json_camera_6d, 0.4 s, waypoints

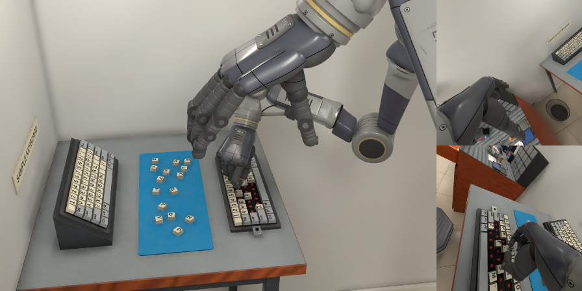R 54 92 1218, 0 85 52, -42 47 -77, 5, tips 18 32 107, 18 60 108, 7 45 63, -10 42 56, -22 42 51. L 40 -10 544, 0 85 52, 100 -1 1, 96, tips 15 12 123, 21 -106 124, 4 -106 125, -13 -107 122, -28 -104 102. Base. Camera 750, 0 -85 -52
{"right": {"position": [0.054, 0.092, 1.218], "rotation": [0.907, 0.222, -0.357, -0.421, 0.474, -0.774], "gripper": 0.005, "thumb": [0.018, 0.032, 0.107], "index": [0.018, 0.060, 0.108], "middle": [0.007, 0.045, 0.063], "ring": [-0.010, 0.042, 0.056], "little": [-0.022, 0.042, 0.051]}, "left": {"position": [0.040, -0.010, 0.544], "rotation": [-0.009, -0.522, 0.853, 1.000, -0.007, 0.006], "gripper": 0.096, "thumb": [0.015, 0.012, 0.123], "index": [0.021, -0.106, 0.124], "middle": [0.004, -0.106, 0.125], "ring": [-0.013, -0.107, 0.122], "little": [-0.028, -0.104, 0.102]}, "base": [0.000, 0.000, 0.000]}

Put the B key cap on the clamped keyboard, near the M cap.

{"right": {"position": [0.082, 0.098, 1.231], "rotation": [0.998, -0.036, 0.058, 0.069, 0.522, -0.850], "gripper": 0.000, "thumb": [0.018, 0.039, 0.103], "index": [0.019, 0.052, 0.105], "middle": [0.007, 0.045, 0.063], "ring": [-0.010, 0.041, 0.058], "little": [-0.022, 0.042, 0.051]}, "left": {"position": [0.040, -0.009, 0.545], "rotation": [-0.009, -0.522, 0.853, 1.000, -0.007, 0.006], "gripper": 0.096, "thumb": [0.015, 0.012, 0.123], "index": [0.021, -0.106, 0.124], "middle": [0.004, -0.106, 0.125], "ring": [-0.013, -0.107, 0.122], "little": [-0.028, -0.104, 0.102]}, "base": [0.000, 0.000, 0.000]}
